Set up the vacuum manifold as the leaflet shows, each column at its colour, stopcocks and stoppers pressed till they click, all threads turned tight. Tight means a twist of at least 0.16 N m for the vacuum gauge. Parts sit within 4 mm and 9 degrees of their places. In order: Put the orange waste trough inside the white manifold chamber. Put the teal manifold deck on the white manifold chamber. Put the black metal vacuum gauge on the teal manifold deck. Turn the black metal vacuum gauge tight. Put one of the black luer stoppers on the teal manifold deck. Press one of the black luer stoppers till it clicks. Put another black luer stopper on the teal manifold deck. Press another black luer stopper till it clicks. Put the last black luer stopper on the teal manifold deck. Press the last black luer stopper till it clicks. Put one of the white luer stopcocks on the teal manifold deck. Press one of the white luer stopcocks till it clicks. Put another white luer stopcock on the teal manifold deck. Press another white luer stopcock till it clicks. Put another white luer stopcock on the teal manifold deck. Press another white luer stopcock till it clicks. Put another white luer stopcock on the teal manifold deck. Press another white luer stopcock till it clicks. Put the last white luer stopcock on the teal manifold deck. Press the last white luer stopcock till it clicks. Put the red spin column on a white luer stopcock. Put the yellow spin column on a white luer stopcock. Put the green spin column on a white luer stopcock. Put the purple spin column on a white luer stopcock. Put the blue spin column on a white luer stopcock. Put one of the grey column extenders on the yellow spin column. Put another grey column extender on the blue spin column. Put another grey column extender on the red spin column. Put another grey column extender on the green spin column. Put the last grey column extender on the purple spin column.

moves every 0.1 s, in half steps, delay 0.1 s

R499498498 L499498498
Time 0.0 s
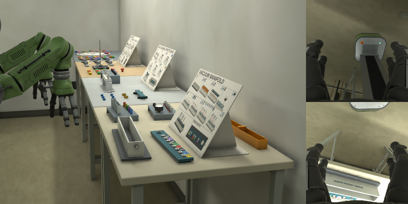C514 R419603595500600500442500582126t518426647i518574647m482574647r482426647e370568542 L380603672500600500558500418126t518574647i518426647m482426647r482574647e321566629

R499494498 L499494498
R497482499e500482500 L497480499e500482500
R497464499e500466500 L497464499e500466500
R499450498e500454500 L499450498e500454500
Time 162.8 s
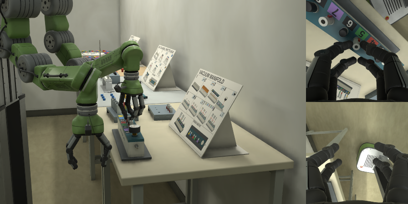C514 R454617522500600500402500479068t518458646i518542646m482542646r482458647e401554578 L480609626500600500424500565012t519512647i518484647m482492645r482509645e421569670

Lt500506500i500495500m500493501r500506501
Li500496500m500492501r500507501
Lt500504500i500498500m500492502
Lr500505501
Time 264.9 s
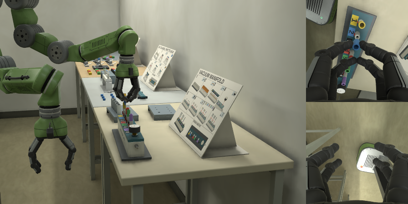C514 R429617515500600500403500474068t518458646i518542646m482542646r482458647e373555569 L475596643500600500589500546009t519511647i518486646m482493644r482507644e403550666

hold
hold
hold
hold
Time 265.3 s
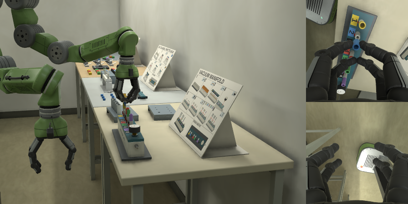C514 R429617515500600500403500474068t518458646i518542646m482542646r482458647e373555569 L474597643499600500589501546009t519511647i518486646m482493644r482507644e403551667

hold
hold
L498500504
hold
L498498504
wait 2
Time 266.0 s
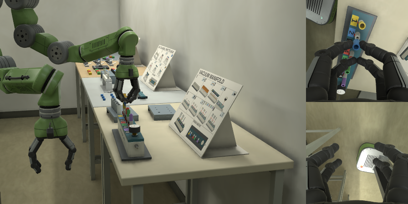C514 R429617515500600500403500474068t518458646i518542646m482542646r482458647e373555569 L474597643499600500589501546009t519511647i518486646m482493644r482507644e403551667

L499508503
L502516503
L500518504
L499516503
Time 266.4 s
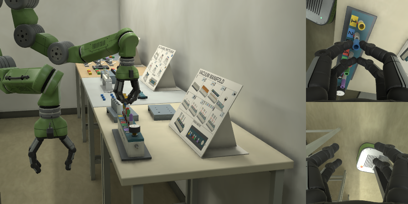C514 R429617515500600500403500474068t518458646i518542646m482542646r482458647e373555569 L475599643499600500589501546009t519511647i518486646m482493644r482507644e403551667

L498512501
L497510502
L497510502
L497510502
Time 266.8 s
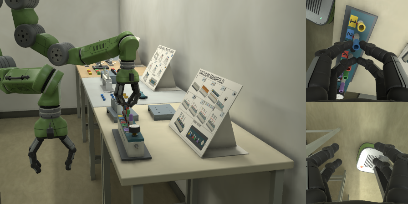C514 R429617515500600500403500474068t518458646i518542646m482542646r482458647e373555569 L475602643499600500589501546009t519511647i518486646m482493644r482507644e403553667

L498506501
hold
Lt500494498i500510496
hold
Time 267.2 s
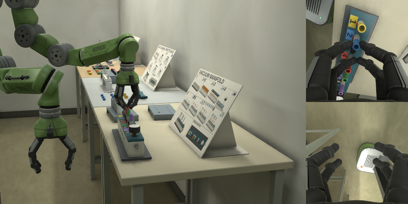C514 R429617515500600500403500474068t518458646i518542646m482542646r482458647e373555569 L475603643499600500589501546009t519511647i518486646m482493644r482507644e403553667

Lt500495498i500508497
Lt500498499i500502499m500501500r500499500
Lt500500499i500499500m500499500r500501500
Lt500501500i500498500m500498500r500502500
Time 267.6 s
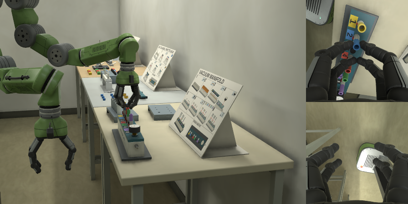C514 R429617515500600500403500474068t518458646i518542646m482542646r482458647e373555569 L475603643499600500589501546009t519511647i518486646m482493644r482507644e403553667

Lt500502500i500498500m500498500r500502500
Lt500503500i500498500m500497500r500503500
Lt500507500i500495500m500493501r500507501
Lt500509499i500492500m500489501r500511501
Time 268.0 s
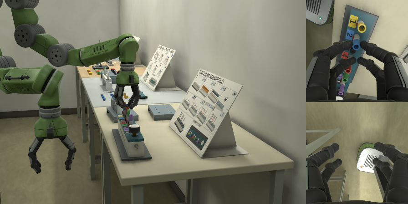C514 R429617515500600500403500474068t518458646i518542646m482542646r482458647e373555569 L475603643499600500589501546014t519513647i518483646m482491644r482509644e403553667

Lt500507500i500495500m500489502r500511502
hold
hold
L498494504m500498501r500502501
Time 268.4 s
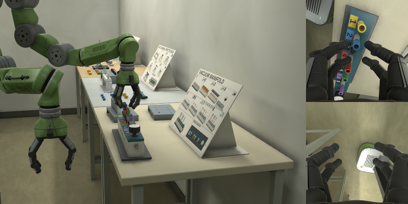C514 R429617515500600500403500474068t518458646i518542646m482542646r482458647e373555569 L475603643499600500589501546028t519522647i518477646m482480646r482520646e403553667

L498486504
L498476501m500499500r500501500
L498470504
L494462517
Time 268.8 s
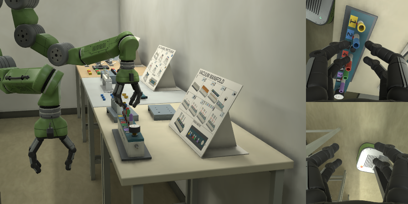C514 R429617515500600500403500474068t518458646i518542646m482542646r482458647e373555569 L475601643500600500589500546029t519522647i518477646m482478647r482522647e403552667

L489460539
L485470565
L480484584
L476500593
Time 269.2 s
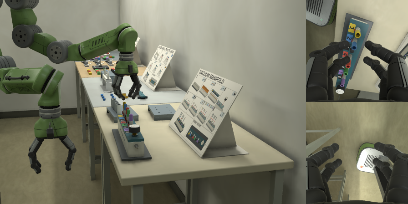C514 R429617515500600500403500474068t518458646i518542646m482542646r482458647e373555569 L473593651500600500589500546029t519522647i518477646m482478646r482522646e401550670

L477510595
L479520594
L478526592
L478530592
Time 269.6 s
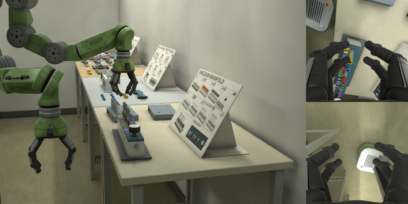C514 R429617516500600500403500474068t518458646i518542646m482542646r482458647e373555569 L469595671500600499589501546029t519522647i518477646m482478646r482522646e394552678

L479530589
L480530587
L480532580
L485536560
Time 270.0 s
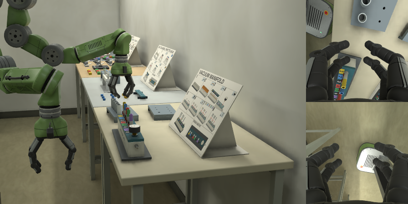C514 R429617515500600500403500474068t518458646i518542646m482542646r482458647e373555569 L464602690499600499589501546029t519522647i518477646m482478646r482522646e389556684

L489538537
L496530516
L499522505
L498510501
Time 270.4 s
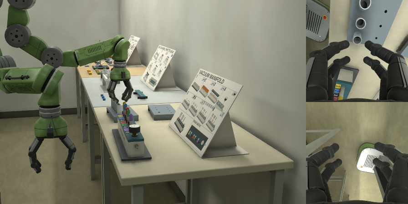C514 R429617516500600500403500474068t518458646i518542646m482542646r482458647e373555569 L462609699499600500589501546029t519522647i518477646m482478646r482522646e387559686

hold
hold
hold
hold
L497500499
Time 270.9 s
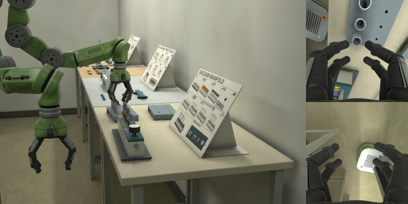C514 R429617516500600500403500474068t518458646i518542646m482542646r482458647e373555569 L462611699499600500589501546029t519522647i518477646m482478646r482522646e387559686

hold
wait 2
L497514499
L497528499
L497534499
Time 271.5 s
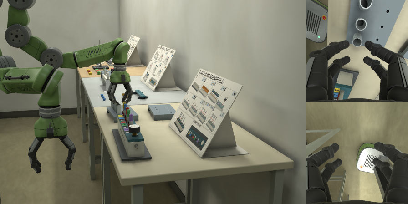C514 R429617516500600500403500474068t518458646i518542646m482542646r482458647e373555569 L462613699499600500589501546029t519522647i518477646m482478646r482522646e387560686

L498532501
L498526501
L498518501
hold
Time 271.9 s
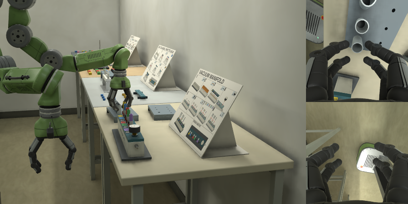C514 R429617516500600500403500474068t518458646i518542646m482542646r482458647e373555569 L462620699499600500589501546029t519522647i518477646m482478646r482522646e386562686

hold
L498500501
L498500501
Lt500497500i500502500m500502500r500498500
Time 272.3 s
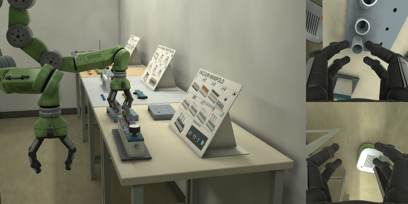C514 R429617516500600500403500474068t518458646i518542646m482542646r482458647e373555569 L462620699499600500589501546029t519522647i518477646m482478646r482522646e386562686

Lt500495500i500505500m500504500r500495500
Lt500495500m500504500
Lt500495500i500505500m500504500r500495500
Lt500496500i500505500m500504500r500495500
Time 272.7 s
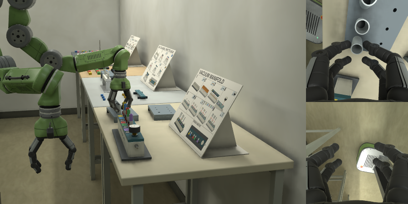C514 R429617516500600500403500474068t518458646i518542646m482542646r482458647e373555569 L462620699499600500589501546020t519517647i518481646m482481646r482518646e386562686

Lt500499500i500502500m500504500
Lt500497499i500503499m500502499r500498499
Lt500494498i500508497m500506498r500494498
L498498501t500492497i500509496m500507497r500493497
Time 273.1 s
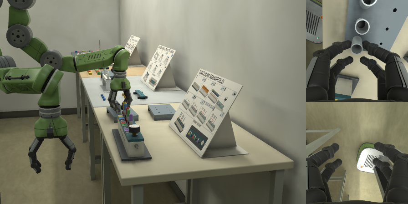C514 R429617516500600500403500474068t518458646i518542646m482542646r482458647e373555569 L462620699499600500589501546018t519516647i518482647m482485646r482514646e386562686

L498492501t500492497i500510497m500507498r500493498
L498484501i500510497
L497476499
L498468497
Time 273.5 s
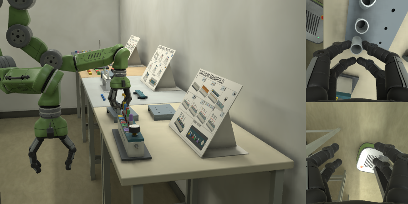C514 R429617516500600500403500474068t518458646i518542646m482542646r482458647e373555569 L462618699500600500589500546016t519515647i518483646m482492644r482507644e386562686

L501456486
L507442468
L511438444
L515438424
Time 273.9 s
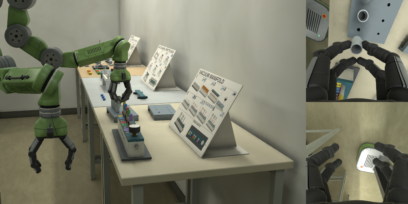C514 R429617516500600500403500474068t518458646i518542646m482542646r482458647e373555569 L463608694500600500589500546016t519515647i518483646m482492644r482507644e387559685

L518438413
L518438410
L517440411
L515440412
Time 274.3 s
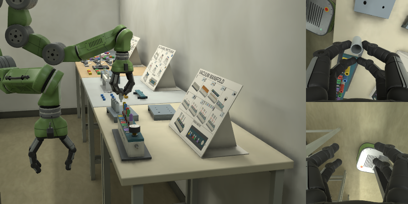C514 R429617515500600500403500474068t518458646i518542646m482542646r482458647e373555569 L467595675500600500589500546016t519515647i518483646m482492644r482507644e392554680

L516440414
L516446418
L514468429
L509492445
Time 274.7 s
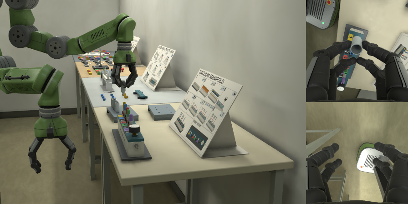C514 R429617515500600500403500474068t518458646i518542646m482542646r482458647e373555569 L471583656500600500589500546016t519515647i518483646m482492644r482507644e399546673

L504506472
L500508493
L498508504
hold
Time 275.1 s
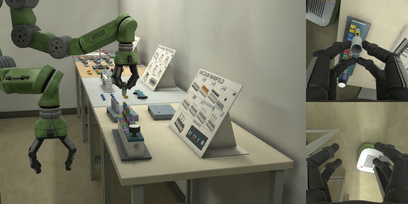C514 R429617515500600500403500474068t518458646i518542646m482542646r482458647e373555569 L473584650499600500589501546016t519515647i518483646m482492644r482507644e402545670

L498502504
hold
hold
hold
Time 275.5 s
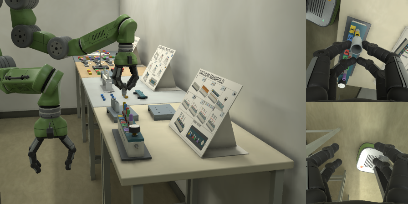C514 R429617515500600500403500474068t518458646i518542646m482542646r482458647e373555569 L473585651499600500589501546016t519515647i518483646m482492644r482507644e402546670

L497508502
L497518502
L498522504
L498518504
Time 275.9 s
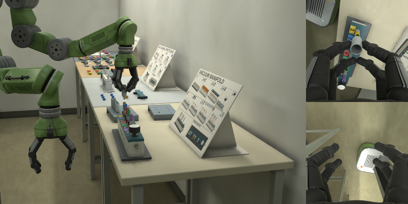C514 R429617515500600500403500474068t518458646i518542646m482542646r482458647e373555569 L473588651499600500589501546016t519515647i518483646m482492644r482507644e402547670

L498514501
L498512501
L497512502
L497514502
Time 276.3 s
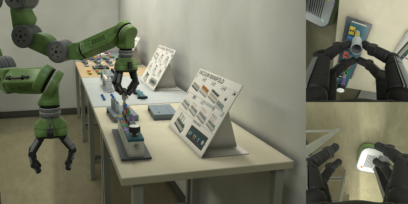C514 R429617515500600500403500474068t518458646i518542646m482542646r482458647e373555569 L473591651499600500589501546016t519515647i518483646m482492644r482507644e401549670

hold
L499502503
hold
Le496490500
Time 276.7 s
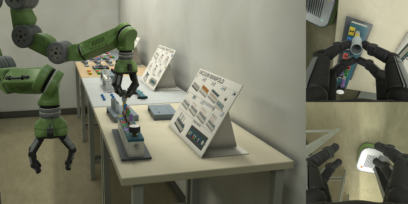C514 R429617515500600500403500474068t518458646i518542646m482542646r482458647e373555569 L473593651499600500589501546016t519515647i518483646m482492644r482507644e401551670

hold
hold
hold
Lt500495499i500508498
Lt500498499i500503499
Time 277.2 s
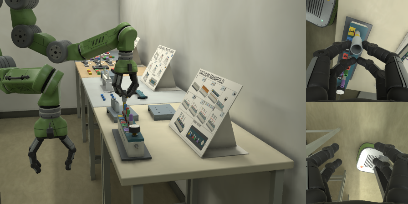C514 R429617515500600500403500474068t518458646i518542646m482542646r482458647e373555569 L473593651500600500589500546016t519515647i518483647m482492644r482507644e401550670

Lt500501500i500499500m500499500r500501500
Lt500501500m500498500r500502500
Lt500502500i500498500m500497500r500503500
Lt500502500i500498500m500497500r500503500
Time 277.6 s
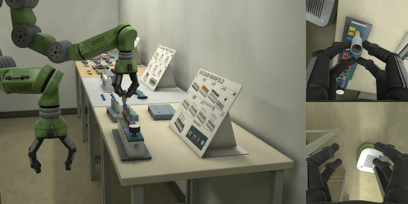C514 R429617515500600500403500474068t518458646i518542646m482542646r482458647e373555569 L473593651500600500589500546019t519517647i518481647m482491644r482508644e401550670

Lt500506500i500494500m500492501r500508501
Li500495500m500491502r500510502
Li500498500m500491502r500510502
Lm500493502r500507502
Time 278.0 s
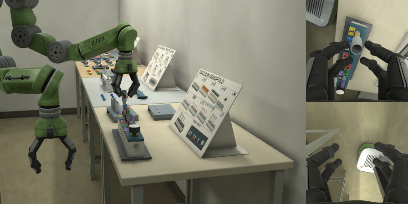C514 R429617515500600500403500474068t518458646i518542646m482542646r482458647e373555569 L473593651499600500589500546030t519522647i518477647m482483645r482516645e401550670

L498496501r500505501
L498488501
L497478502
L497464502
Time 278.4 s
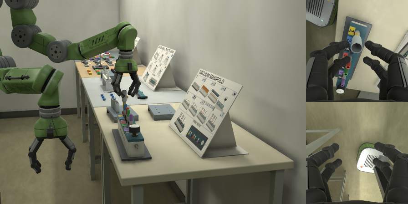C514 R429617515500600500403500474068t518458646i518542646m482542646r482458647e373555569 L473591651499600500589501546030t519523647i518477647m482478646r482522646e401550670

L497454507
L494452522
L488458542
L483476569
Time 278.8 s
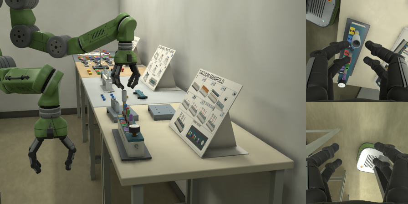C514 R429617515500600500403500474068t518458646i518542646m482542646r482458647e373555569 L472582654500600500589500546030t519523647i518477647m482478646r482522646e401545671

L479500589
L477526598
L476544593
R498498501 L477550590
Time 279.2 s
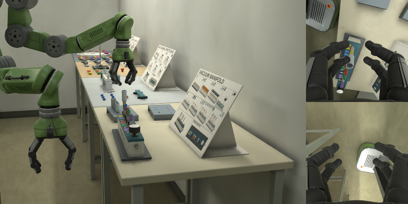C514 R429617516500600500403500474068t518458646i518542646m482542646r482458647e373555569 L468584672500600499589501546030t519523647i518477647m482478646r482522646e396545677

L479550589
L477550590
R498498501 L477550590
L480550587
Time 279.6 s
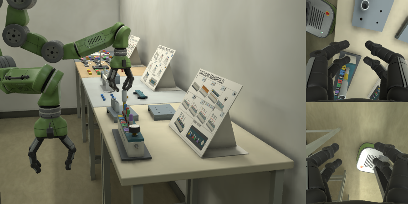C514 R429617515500600500403500474068t518458646i518542646m482542646r482458647e373555568 L463595691499600499589501546030t519523647i518477647m482478646r482522646e390552684

L480550580
L484550559
L489548537
L496536516
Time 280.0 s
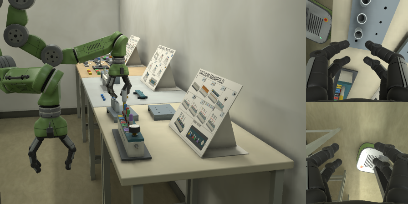C514 R429616516500600500403500474068t518458646i518542646m482542646r482458647e373555569 L459606706499600499589501546030t519523647i518477647m482478646r482522646e386557688

L498522504
L497508499
hold
hold
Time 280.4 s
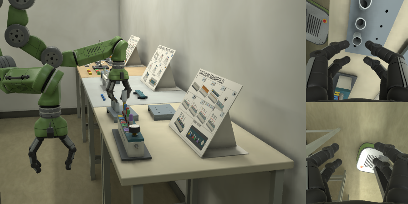C514 R429617516500600500403500474068t518458646i518542646m482542646r482458647e373555569 L459611707499600500589501546030t519523647i518477647m482478646r482522646e386559688

Le495474499
L498500501
Le495480499
hold
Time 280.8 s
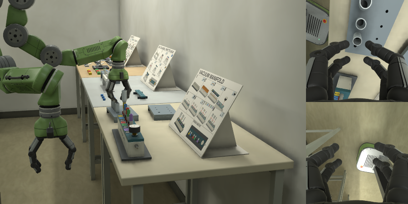C514 R429616516500600500403500474068t518458646i518542646m482542646r482458647e373555569 L459611707499600500589501546030t519523647i518477647m482478646r482522646e385557688

hold
L498514501
L498530501
L498536501
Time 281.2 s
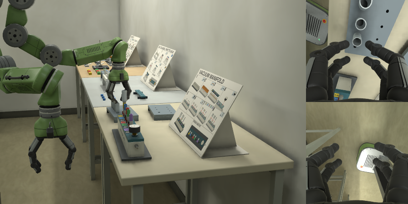C514 R429617516500600500403500474068t518458646i518542646m482542646r482458647e373555569 L459613707499600500589501546030t519523647i518477647m482478646r482522646e385557688

L498532501
L498524501
L496518500
hold
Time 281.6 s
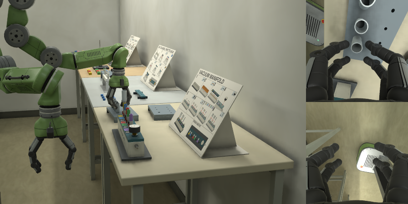C514 R429616516500600500403500474068t518458646i518542646m482542646r482458647e373555569 L459619707499600500589501546030t519523647i518477647m482478646r482522646e385559688

L497502499
hold
L498500501
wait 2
Lt500494500i500505500m500505500r500495500
hold
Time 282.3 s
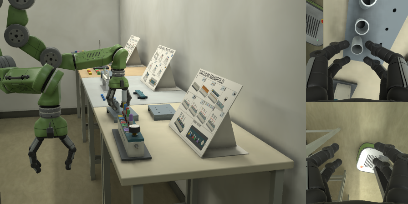C514 R429617516500600500403500474068t518458646i518542646m482542646r482458647e373555569 L459620707499600500589501546030t519523647i518477647m482478646r482522646e385559688

Lt500494500i500506500
Lt500495500i500506500m500505500r500495500
Lm500504500r500495500
Lt500496498i500505498m500504499r500496499
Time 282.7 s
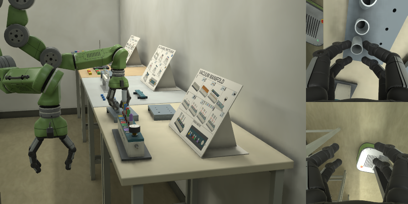C514 R429616516500600500403500474068t518458646i518542646m482542646r482458647e373555569 L459620707499600500589501546018t519517647i518482647m482483646r482517646e385559688

Lt500493497i500510496m500507497r500493497
hold
L498496501t500492497i500511496m500507498r500494498
L498488501m500504499
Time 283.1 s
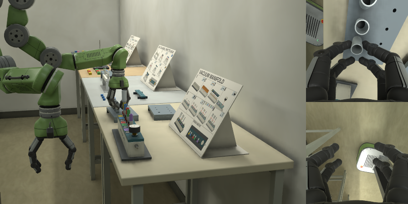C514 R429617516500600500403500474068t518458646i518542646m482542646r482458647e373555569 L459620707499600500589501546016t519516647i518483647m482490644r482511644e385559688

L498480501
L498472501
L500462493
L502450480
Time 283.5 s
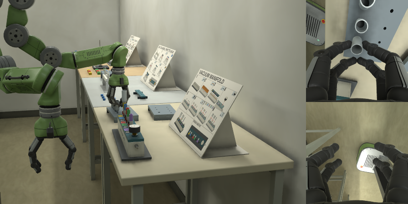C514 R429616516500600500403500474068t518458646i518542646m482542646r482458647e373555569 L459617707499600500589501546016t519516647i518483647m482493644r482508644e385558688

L507440461
L511436440
L516436425
L517436420
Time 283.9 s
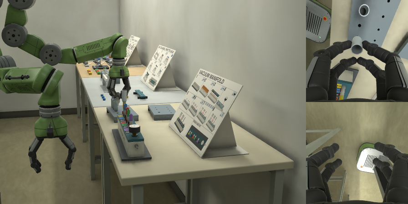C514 R429616516500600500403500474068t518458646i518542646m482542646r482458647e373555569 L461605699500600500589500546016t519516647i518483647m482493644r482508644e386555686

L517438420
L517438420
L517438420
L516438421
